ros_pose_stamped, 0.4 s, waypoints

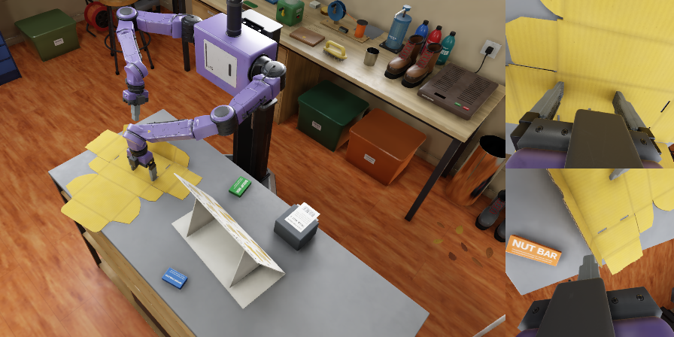R 477 -165 925, 30 11 -95, 95 -6 29, 0. L 601 43 835, 1 0 -100, 21 -98 0, 94. Base. Camera 1099 1035 2065, -51 -42 -75, -69 73 6
right_pose: {position: {x: 0.4774, y: -0.1651, z: 0.9247}, orientation: {x: 0.712, y: 0.683, z: 0.149, w: 0.063}}
right_gripper: {position: 0.0000}
left_pose: {position: {x: 0.6015, y: 0.0427, z: 0.8348}, orientation: {x: -0.994, y: -0.107, z: -0.005, w: 0.000}}
left_gripper: {position: 0.0937}
base: {forward: 0.0000, left: 0.0000, turn_left: 0.000}

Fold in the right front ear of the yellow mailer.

right_pose: {position: {x: 0.4617, y: -0.2059, z: 0.9219}, orientation: {x: 0.757, y: 0.645, z: 0.105, w: 0.001}}
right_gripper: {position: 0.0001}
left_pose: {position: {x: 0.6001, y: 0.0426, z: 0.8207}, orientation: {x: -0.995, y: -0.103, z: -0.001, w: 0.000}}
left_gripper: {position: 0.0940}
base: {forward: -0.0001, left: 0.0000, turn_left: 0.000}
